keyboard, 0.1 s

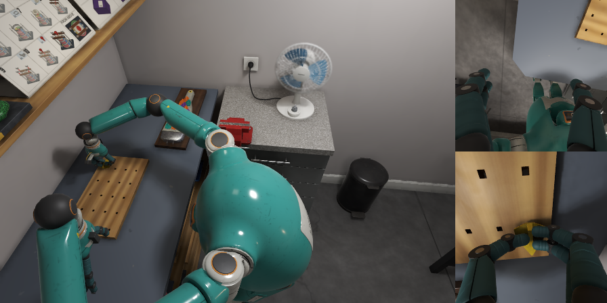R -583 971 843, -4 99 10, -99 -5 14, 2, tips 0 -11 129, 12 9 130, -12 9 130. L -353 719 298, 0 100 0, -2 0 100, 126, tips 0 75 145, 12 -74 147, -12 -74 147. Base. Camera 1002, -1 73 69, 100 2 0

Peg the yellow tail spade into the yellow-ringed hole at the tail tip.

R> r12 x2
